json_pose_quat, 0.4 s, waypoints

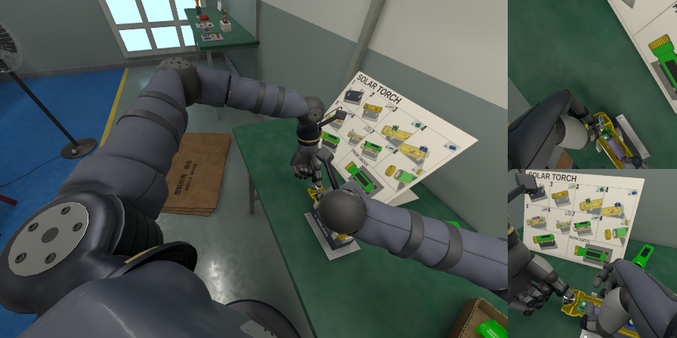R 485 63 108, 32 44 -84, 82 -58 0, 15, tips 17 26 106, 17 68 108, 6 43 74, -10 40 66, -21 39 60. L 513 108 86, -40 -68 -62, -32 -52 79, 0, tips 15 -40 124, 16 -53 126, 6 -44 69, -10 -41 61, -22 -40 55. Base. Head 37 48. Camera 113 47 548, 53 40 -74, 60 -80 0
{"right": {"position": [0.485, 0.063, 0.108], "rotation": [0.130, -0.851, -0.442, -0.253], "gripper": 0.015, "thumb": [0.017, 0.026, 0.106], "index": [0.017, 0.068, 0.108], "middle": [0.006, 0.043, 0.074], "ring": [-0.010, 0.040, 0.066], "little": [-0.021, 0.039, 0.060]}, "left": {"position": [0.513, 0.108, 0.086], "rotation": [0.424, 0.865, -0.243, -0.113], "gripper": 0.000, "thumb": [0.015, -0.040, 0.124], "index": [0.016, -0.053, 0.126], "middle": [0.006, -0.044, 0.069], "ring": [-0.010, -0.041, 0.061], "little": [-0.022, -0.040, 0.055]}, "base": [0.000, 0.000, 0.000], "head": [0.644, 0.839]}

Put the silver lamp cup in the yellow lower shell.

{"right": {"position": [0.485, 0.064, 0.108], "index": [0.017, 0.068, 0.107]}, "left": {"position": [0.512, 0.107, 0.083], "rotation": [0.415, 0.869, -0.242, -0.113], "thumb": [0.016, -0.046, 0.122], "index": [0.017, -0.048, 0.124], "little": [-0.021, -0.040, 0.055]}}
